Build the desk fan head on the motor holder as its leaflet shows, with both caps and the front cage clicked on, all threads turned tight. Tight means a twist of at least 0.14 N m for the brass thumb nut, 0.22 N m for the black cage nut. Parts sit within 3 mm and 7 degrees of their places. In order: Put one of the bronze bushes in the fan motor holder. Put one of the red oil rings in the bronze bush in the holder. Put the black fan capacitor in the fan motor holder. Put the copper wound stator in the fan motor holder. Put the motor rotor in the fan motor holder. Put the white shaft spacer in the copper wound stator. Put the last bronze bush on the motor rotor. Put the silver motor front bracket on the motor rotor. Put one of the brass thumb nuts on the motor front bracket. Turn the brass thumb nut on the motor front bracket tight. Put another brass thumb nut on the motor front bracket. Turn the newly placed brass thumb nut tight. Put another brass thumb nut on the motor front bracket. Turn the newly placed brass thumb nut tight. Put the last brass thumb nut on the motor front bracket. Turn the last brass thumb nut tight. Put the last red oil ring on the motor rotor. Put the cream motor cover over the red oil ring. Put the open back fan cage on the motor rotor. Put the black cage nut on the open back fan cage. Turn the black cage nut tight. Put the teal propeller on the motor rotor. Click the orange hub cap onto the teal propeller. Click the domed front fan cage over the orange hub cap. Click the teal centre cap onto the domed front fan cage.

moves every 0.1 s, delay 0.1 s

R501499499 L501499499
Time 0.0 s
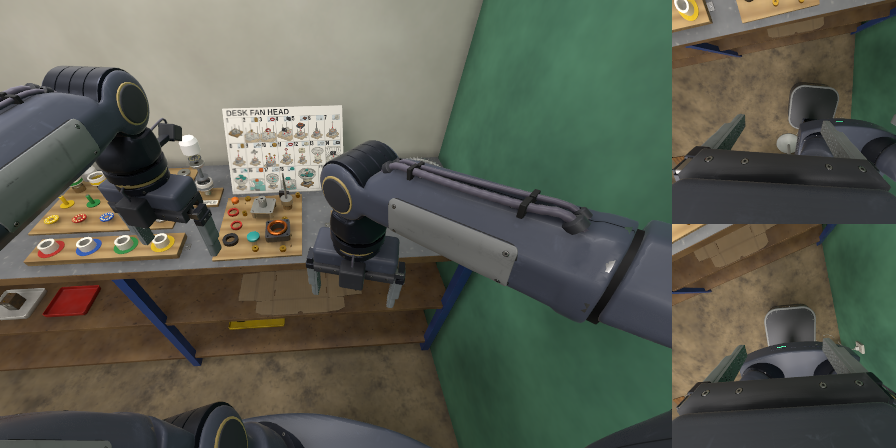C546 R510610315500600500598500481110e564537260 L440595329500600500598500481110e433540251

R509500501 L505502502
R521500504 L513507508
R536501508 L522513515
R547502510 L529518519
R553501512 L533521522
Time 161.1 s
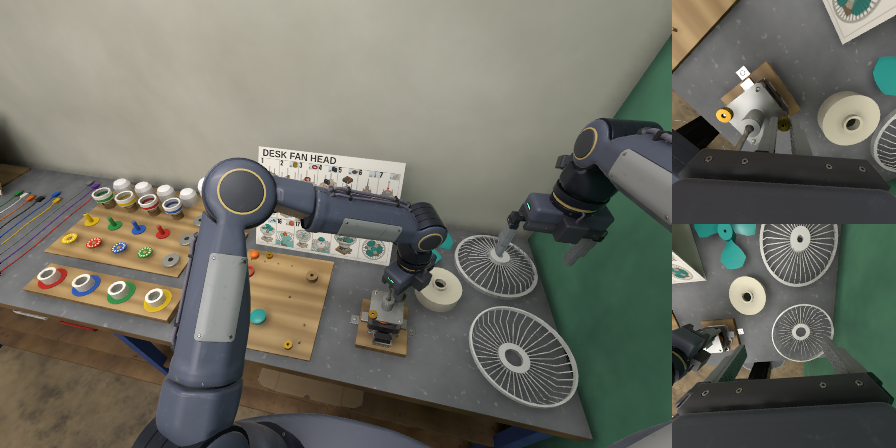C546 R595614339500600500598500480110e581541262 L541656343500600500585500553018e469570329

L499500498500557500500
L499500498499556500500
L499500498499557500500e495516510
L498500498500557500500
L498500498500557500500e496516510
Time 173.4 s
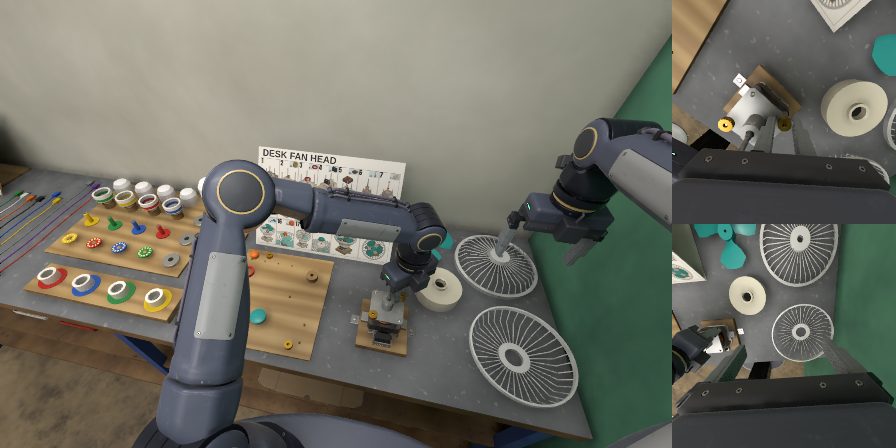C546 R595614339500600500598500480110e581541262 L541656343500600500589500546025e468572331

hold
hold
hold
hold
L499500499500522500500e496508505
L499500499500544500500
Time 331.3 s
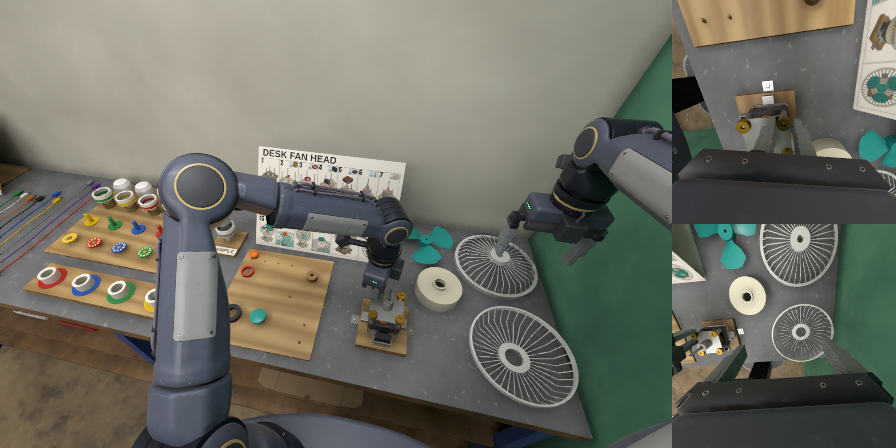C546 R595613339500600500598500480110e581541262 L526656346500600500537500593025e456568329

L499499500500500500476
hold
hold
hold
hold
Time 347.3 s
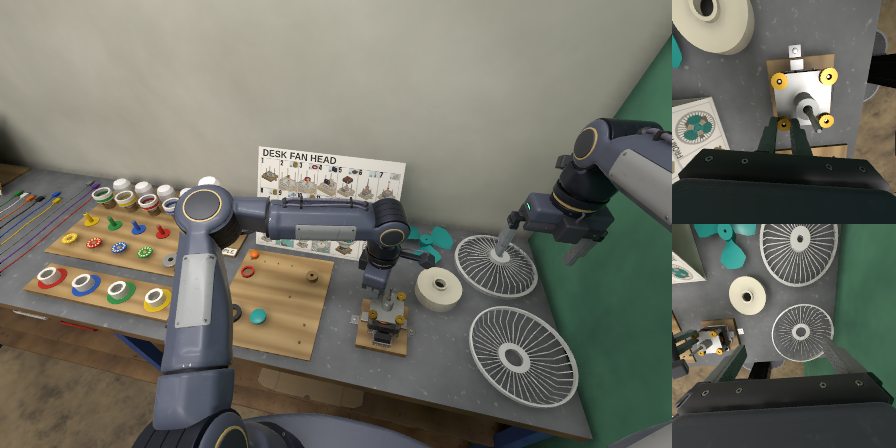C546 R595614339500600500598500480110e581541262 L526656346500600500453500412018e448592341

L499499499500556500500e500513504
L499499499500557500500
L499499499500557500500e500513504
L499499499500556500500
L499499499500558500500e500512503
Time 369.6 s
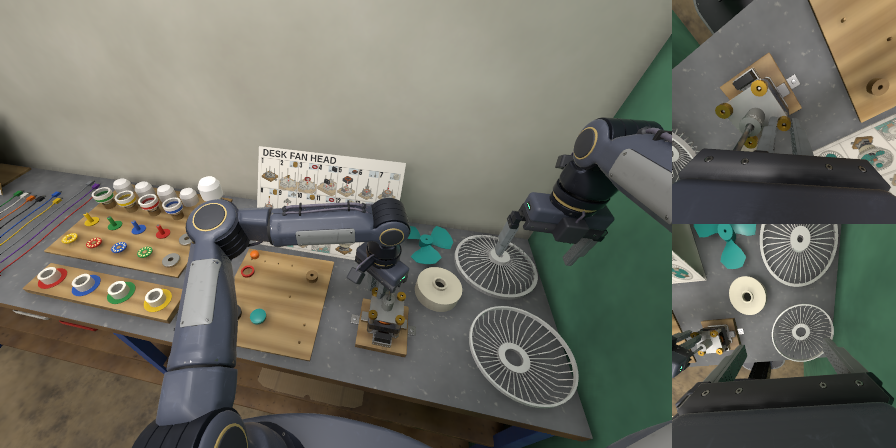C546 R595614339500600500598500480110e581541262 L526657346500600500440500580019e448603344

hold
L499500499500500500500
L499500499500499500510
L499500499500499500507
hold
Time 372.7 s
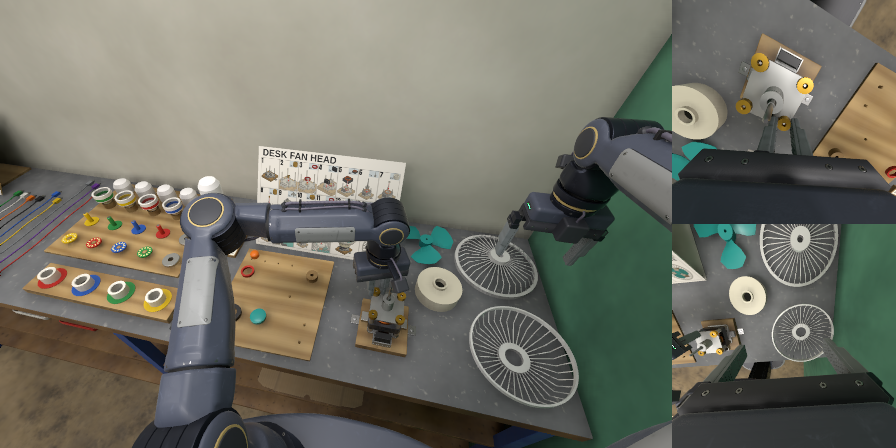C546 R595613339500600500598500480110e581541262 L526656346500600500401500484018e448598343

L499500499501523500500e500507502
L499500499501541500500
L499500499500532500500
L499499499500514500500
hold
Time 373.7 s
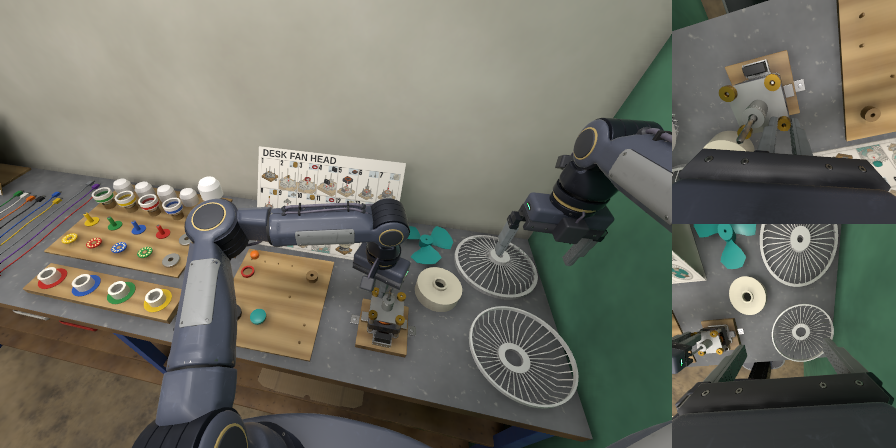C546 R595614339500600500598500480110e581541262 L526657346500600500416500555018e448602344

L499500499
hold
L499500499500505500500
L499500499500523500500
L499500499500539500500e502509502
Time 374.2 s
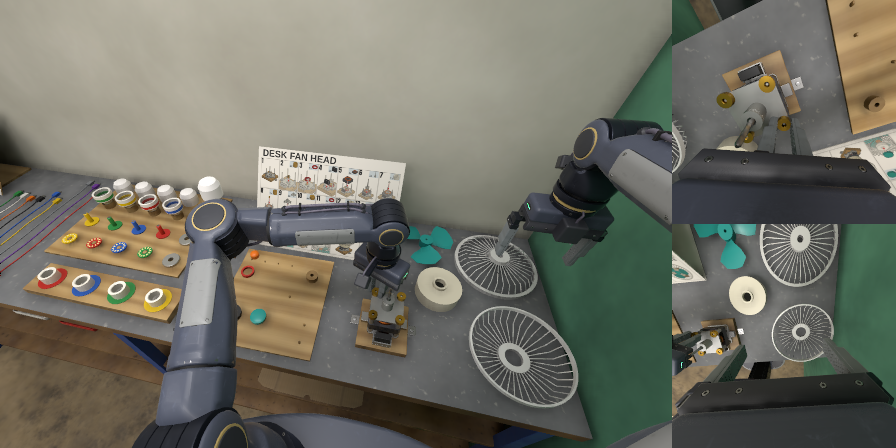C546 R595614339500600500598500480110e581541262 L526657346500600500423500563018e448602344

L499500499500531500500
hold
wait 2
L500499500500500500510
L500499500500500500506
hold
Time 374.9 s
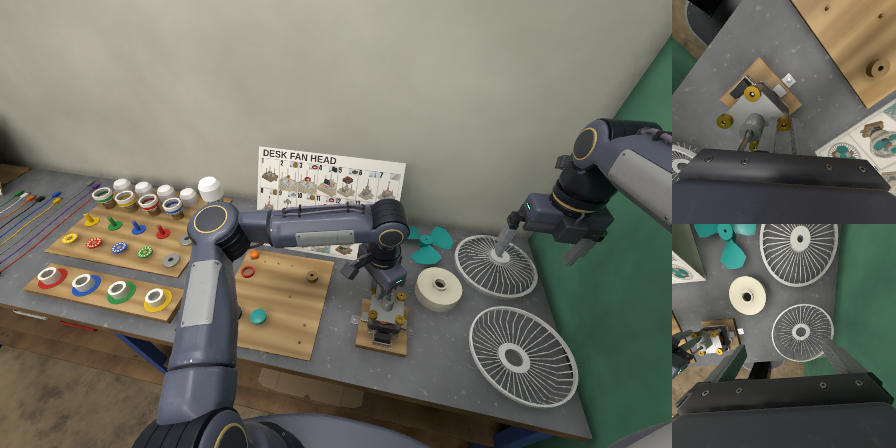C546 R595614339500600500598500480110e581541262 L526657346500600500449500586019e448604345

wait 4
L499500499
hold
hold
hold
L500499499500477500500
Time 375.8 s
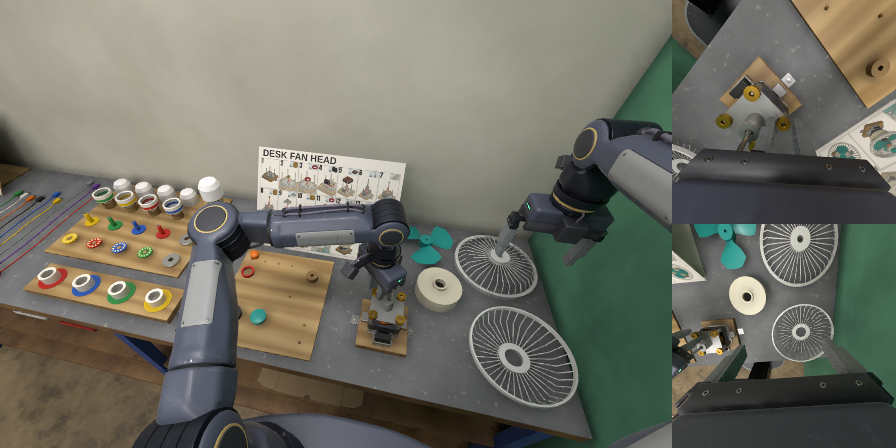C546 R595614339500600500598500480110e581541262 L526657346500600500448500586025e448604345

L500499499500454500500e498492498
L499499499500444500500e498492498
L499499499500443500500e499492498
L499499499501443500500e500491498
L499500499500444500500
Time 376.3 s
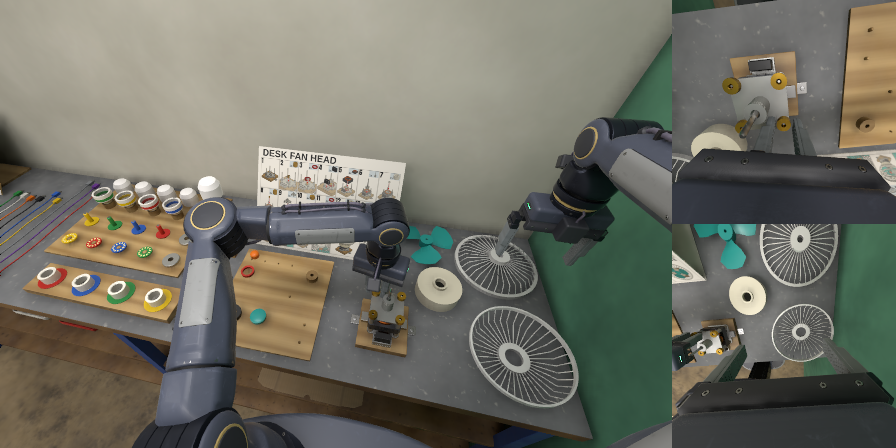C546 R595613339500600500598500480110e581541262 L526657346500600500404500528025e448600344

L500500499500443500500e500491498
L500499499500443500500
L500499499500442500500e501490497
L499499499500444500500
L499499500500443500500e501491497
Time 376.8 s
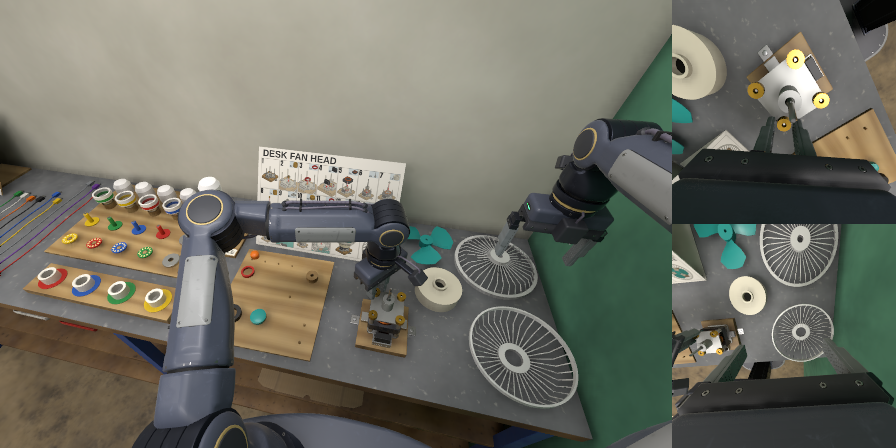C546 R595614339500600500598500480110e581541262 L526657346500600500427500432025e448595342

L499497499500447500500
L499486499500462500500
L500472499500478500500e500484494
L500462499500487500500e500483493
L499458499500488500500e500481491
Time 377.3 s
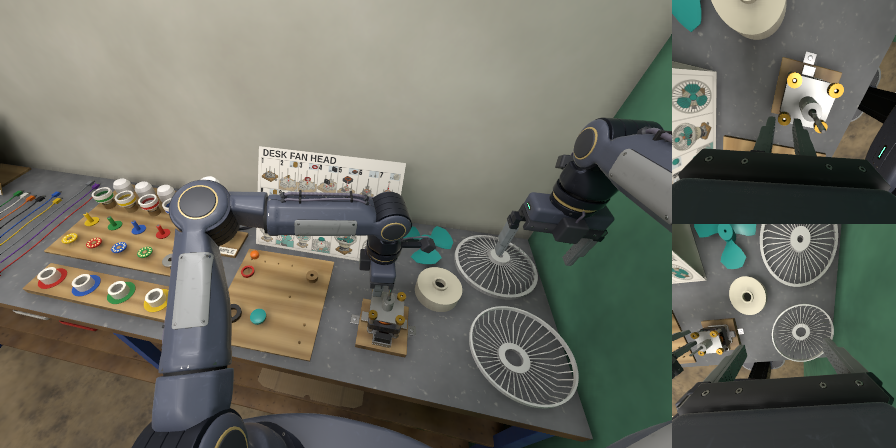C546 R595613339500600500598500480110e581541262 L526651346500600500497500400025e448587339

L496461500500488500500e498482491
L490469502500489500530
L474479508500488500500
L459486514500486500500
L449491517500484500500e459493485
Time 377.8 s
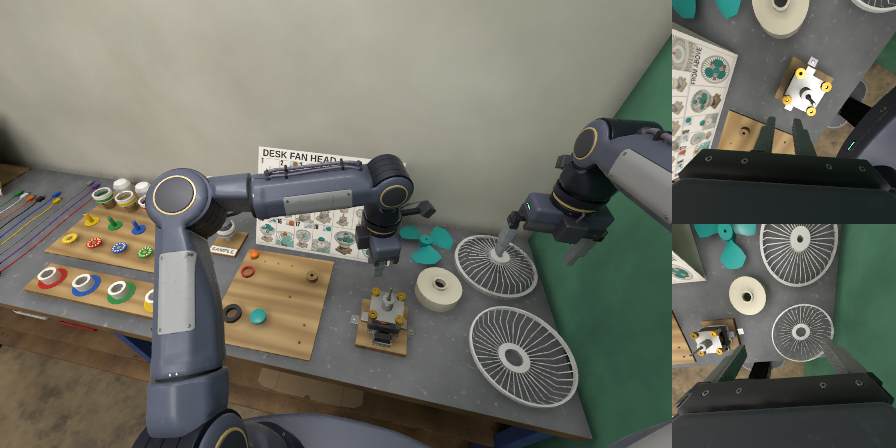C546 R595614339500600500598500480110e581541262 L521633347500600500518500402025e444578334

L448494517500483500500e459495483
L446496517499482500500e460496481
L447497517500483500500e464495479
L447498517500483501500e468496479
L447499517500483501500e471496478
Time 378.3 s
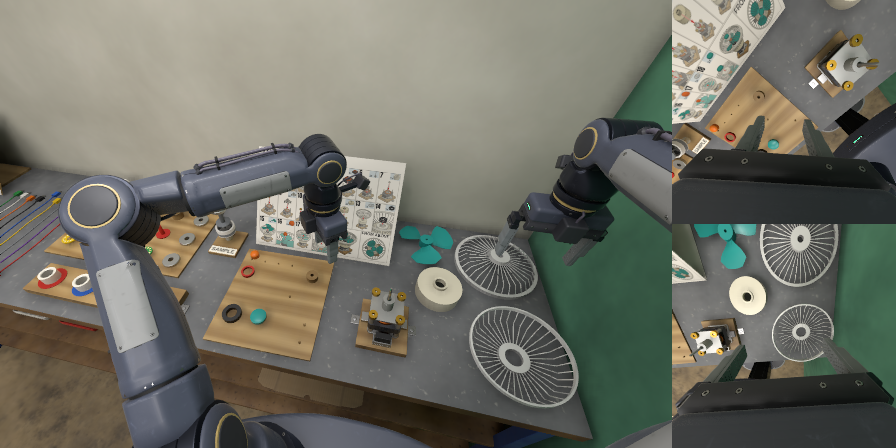C546 R595613339500600500598500480110e582541262 L494630357501600500548500412055e423574324

L448501517500483500500e474498479
L448504517500483500500e477499481
L449508517500484501500e480502484
L449512517500483501500e481504486
L451519516500483500500e483507489
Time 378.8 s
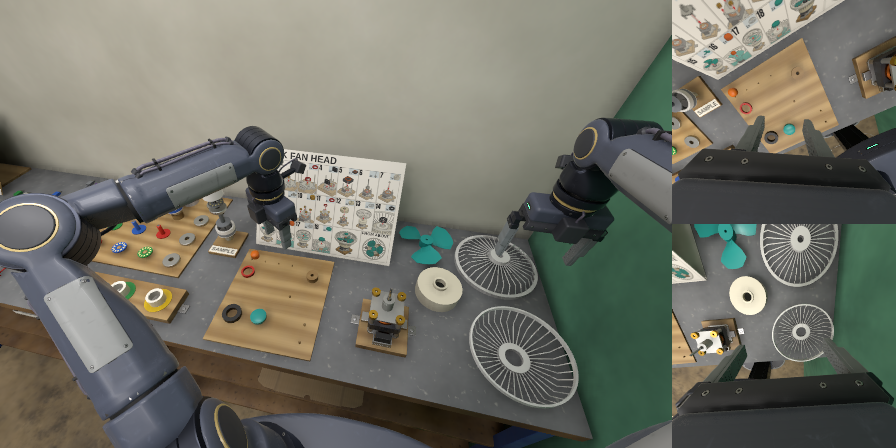C546 R595613339500600500598500480110e582541263 L466632366500600500573499431055e409574313

L455526514500483500500e484510492
L462535512501483501500e486515497
L469541510501483501500
L477547507500483500500
L484549505500484500500
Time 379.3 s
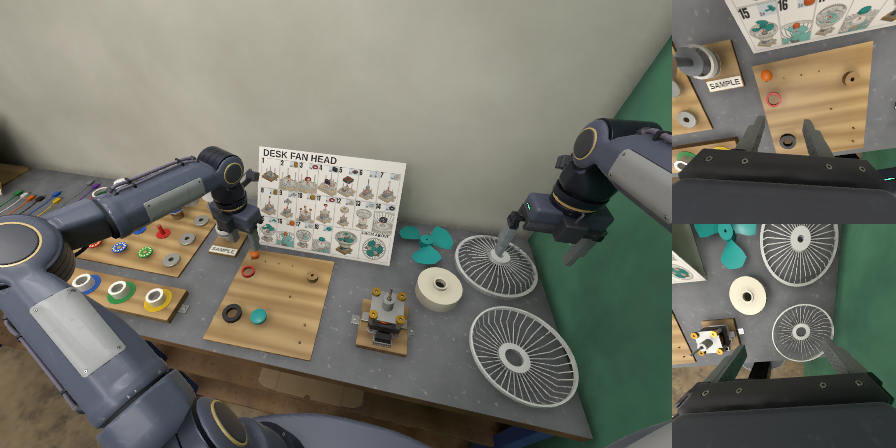C546 R595613339500600500598500480110e582541263 L444648374500600500591500458055e401580309

L491545502500486500500e494521508
L496537500501489500500e495520507
L499524500501494500500
L500514499
L501505499
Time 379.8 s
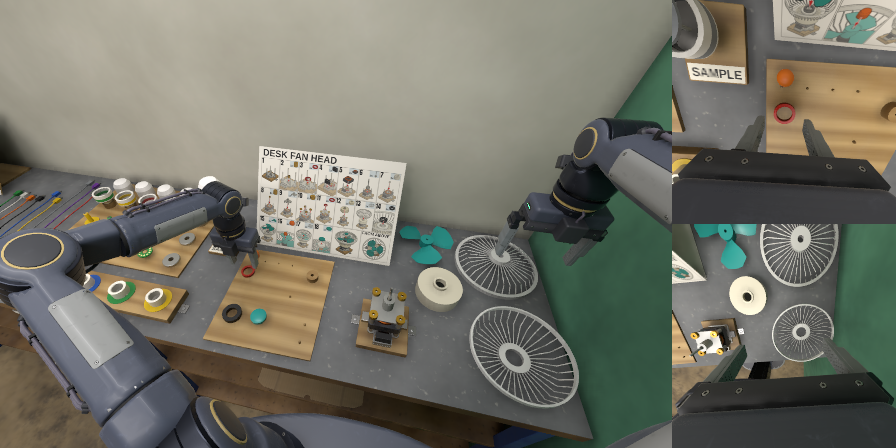C546 R595613339500600500598500480110e582541262 L439670375500600500598499479055e398589312

hold
hold
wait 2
L501498499
hold
hold
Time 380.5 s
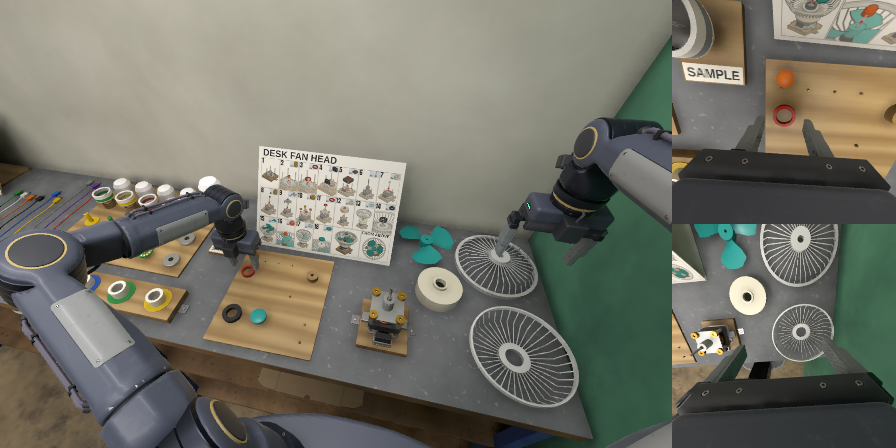C546 R595613339500600500598500480110e582541262 L439671376500600500598500479055e398590313

hold
L501509499
L501518499
L500519499
L500513499
L500506499
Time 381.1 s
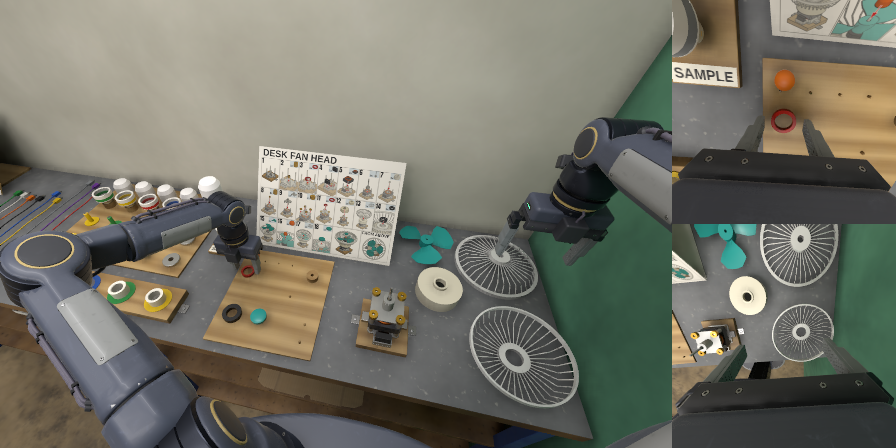C546 R595613339500600500598500480110e582541262 L439677375500600500598500479055e398592314

hold
L501499499
L501499499500499500460
L500499499500500500460
L500499499500500500460
hold
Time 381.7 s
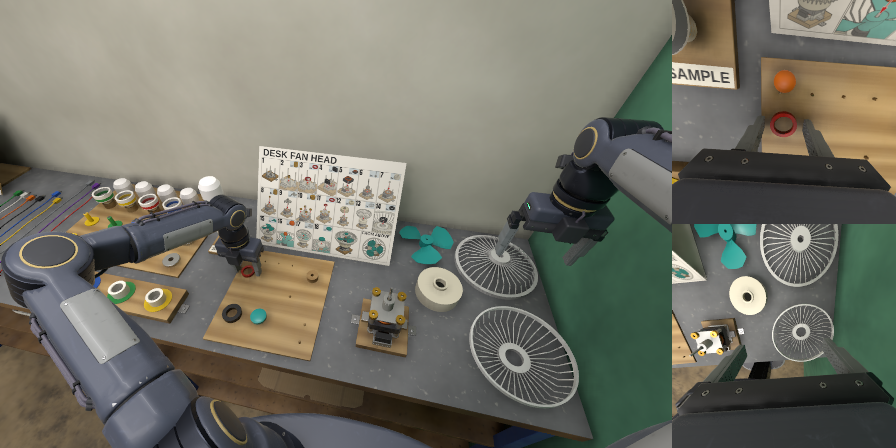C546 R595613339500600500598500480110e582541262 L439679375500600500598500480054e398593315

L500499499500500500460
L500499499500500500490
L500499499500500500490
L501499499500500500490
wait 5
L500486499e499496497
L500471499e500488494
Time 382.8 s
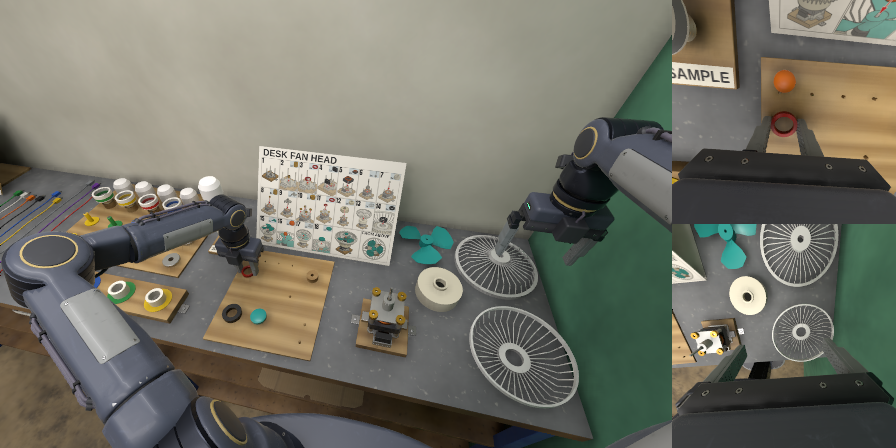C546 R595613339500600500598500480110e582541262 L439679375501600500598499480037e398593315

L502457498e503479492
L504450497e506475491
L508446496e508474491
L511445495e509475491
L517448493e511477494
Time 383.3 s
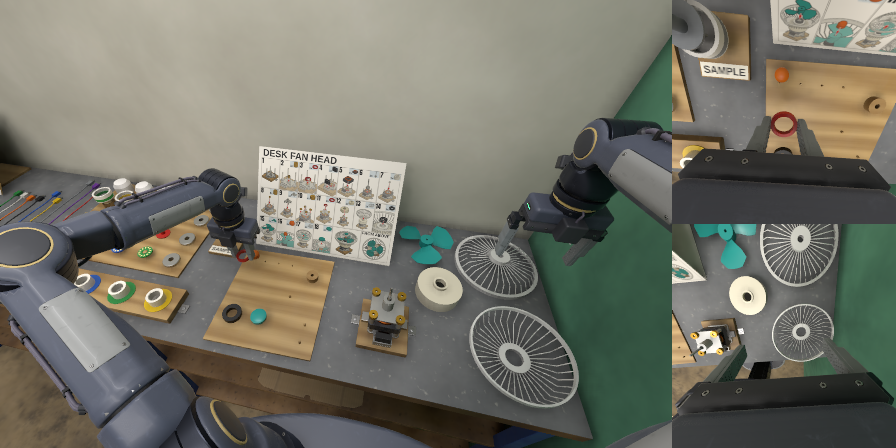C546 R595613339500600500598500480110e582541262 L441657375501600500598499480037e399582310

L523453490e513478496
L531459486e515480498
L538465483e516483500
L544476480e516488505
L548486479500500500500e517491509
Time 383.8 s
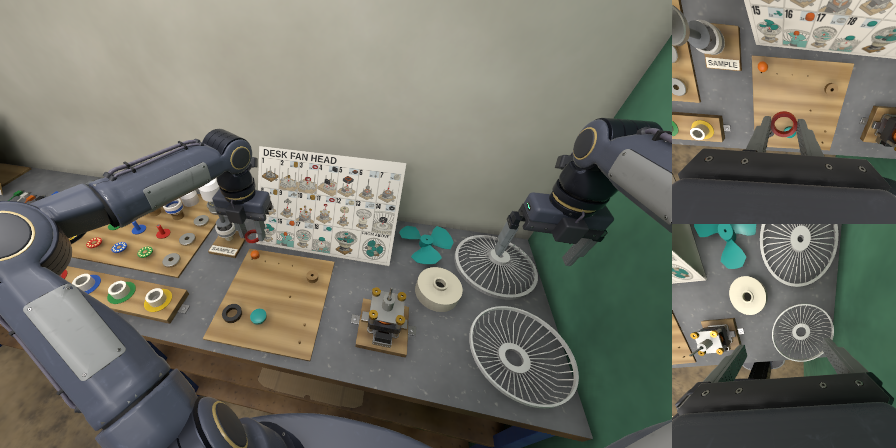C546 R595613339500600500598500480110e582541263 L455633369500600500598500480037e406571307

L549494478e519494512
L550498478e520497515
L552499478e523498517
L550499478e525499518
L550499478e527500519
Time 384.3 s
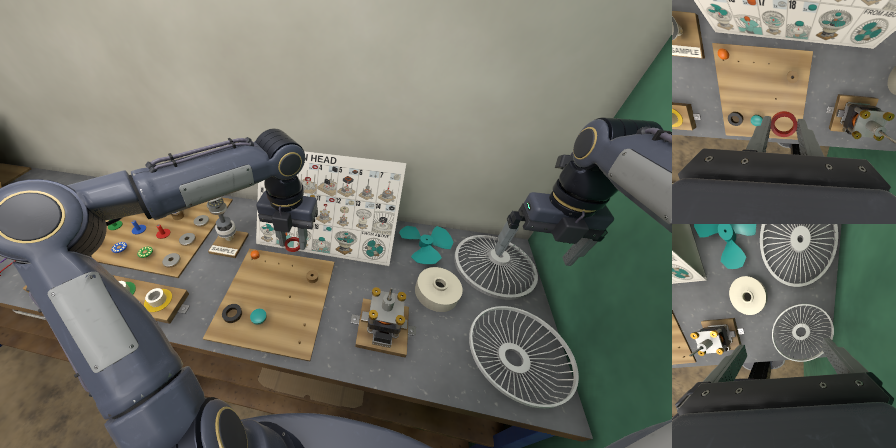C546 R595613339500600500598500480110e582541263 L481630358500600500598500480037e417567314

L550500478e530500519
L551500478e534501519
L550500478e536502518
L551501478e540503517
L550502478e541504515
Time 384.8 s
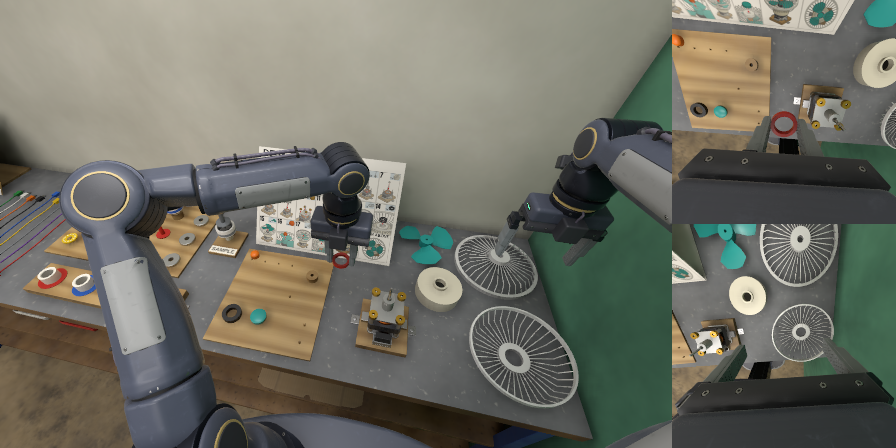C546 R595614339500600500598500480110e581541262 L508630347500600500598500480037e434567324

L548506479e541506514
L544511480e540508512
L530519486e528510510
L514525493e515511509
L503528498e505511508
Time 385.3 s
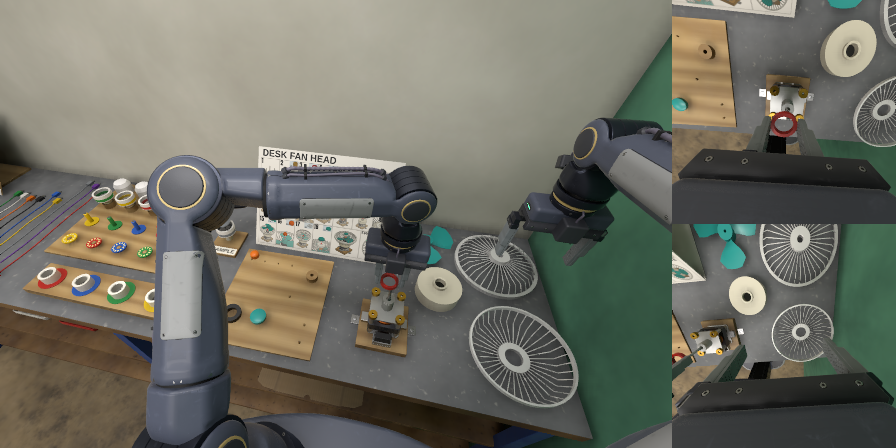C546 R595613339500600500598500480110e581541262 L531635338500600500598500480037e453570331

L500528499e503511507
L499520499e502509505
L499511499
L499504499
hold
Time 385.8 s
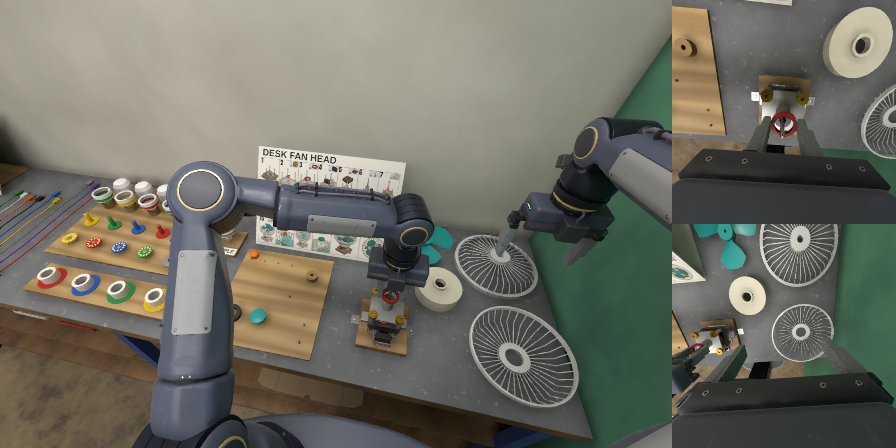C546 R595613339500600500598500480110e581541262 L533647337500600500598500480037e455575334

hold
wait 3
L498500500
hold
hold
hold
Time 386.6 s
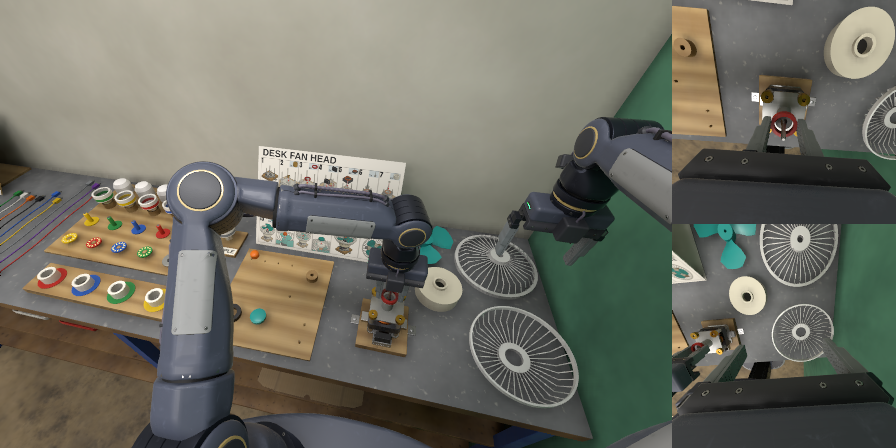C546 R595613339500600500598500480110e581541262 L532648337500600500598500480037e455575334

L499500498
hold
L499502499
L499504499
L499505499
L499503499
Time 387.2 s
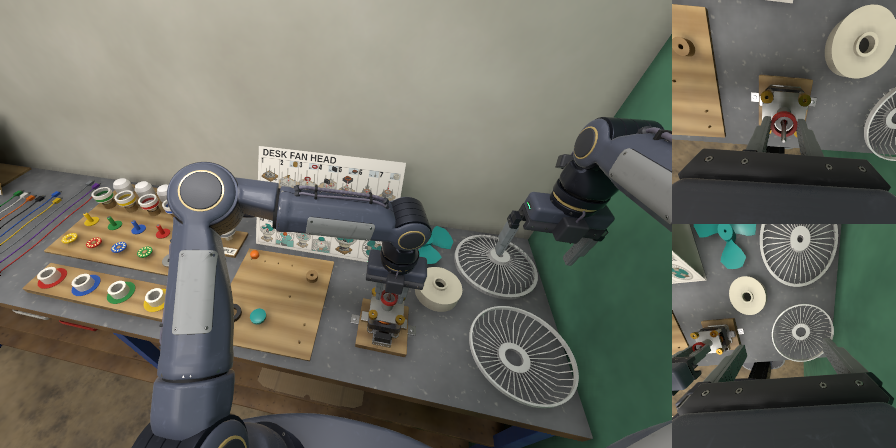C546 R595613339500600500598500480110e581541262 L532649337500600500598500480037e455575334

L499502499
hold
hold
hold
L500505499
L500511499
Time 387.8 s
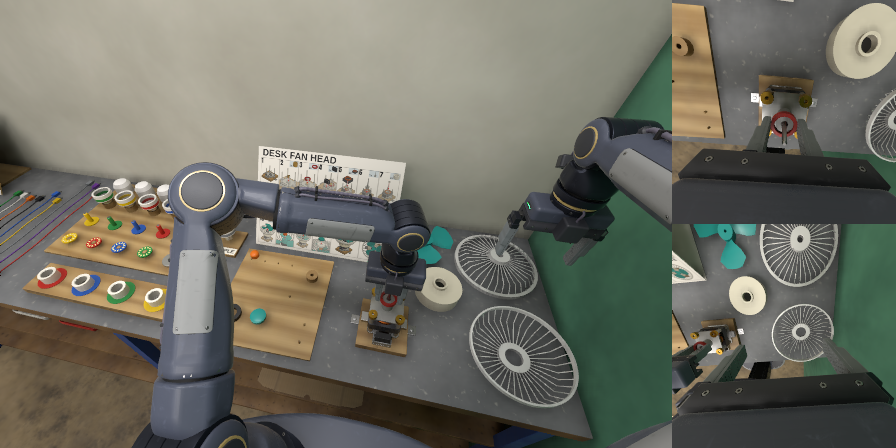C546 R595613339500600500598500480110e581541262 L532650337500600500598500480037e455576334

L499514499
L499513499
L499510499
L500507499
hold
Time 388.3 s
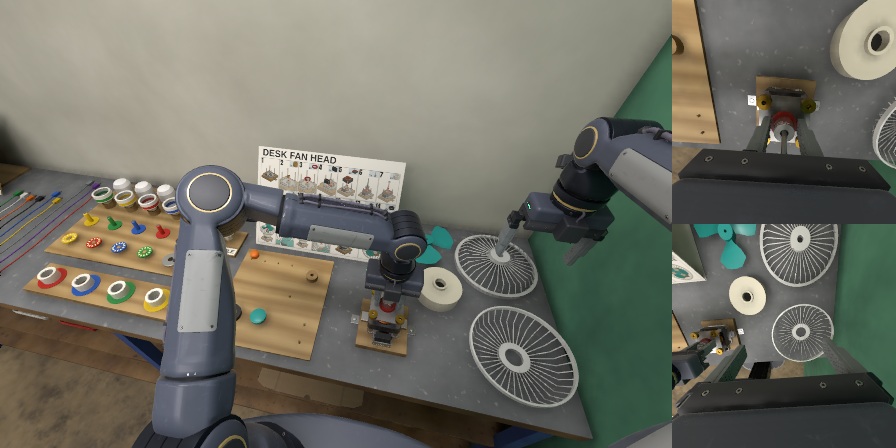C546 R595613339500600500598500480110e581541262 L532656337500600500598500480037e456578335

hold
hold
L499500499500500500510
hold
hold
hold
